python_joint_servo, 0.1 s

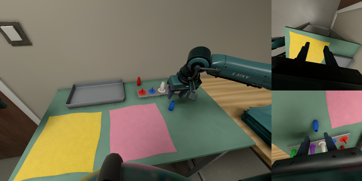R joints 84 64 -81 121 -103 87 -120, 438 -258 98, 26 -1 -97, 5 100 1, 44. L joints 89 75 -72 108 95 -106 -56, 401 381 172, 1 0 -100, 100 0 1, 44. Torso joints 333. Base. Head -10 41. Camera 112 -15 449, 74 -13 -66, -18 -98 0
right.servo_j([1.465, 1.108, -1.411, 2.113, -1.803, 1.513, -2.090])
right.gripper.move(0.044)
left.servo_j([1.559, 1.307, -1.258, 1.878, 1.660, -1.853, -0.986])
left.gripper.move(0.044)
torso.move(0.333)
base.move(0.000, 0.000, 0.000)
head.move(-0.178, 0.721)

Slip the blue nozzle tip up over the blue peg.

right.servo_j([1.442, 1.109, -1.422, 2.113, -1.828, 1.491, -2.087])
